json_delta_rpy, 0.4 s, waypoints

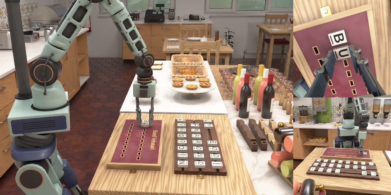R 426 25 40, 0 -1 -100, 95 -31 0, 35. Base. Camera 131 -1329 629, 21 92 -33, 97 -22 -1

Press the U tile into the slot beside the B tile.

{"arm": {"position": {"x": 0.1, "y": 0.2, "z": -15.1}, "rotation": {"roll": 0.0, "pitch": -0.1, "yaw": 0.0}, "grip": 0.19}}
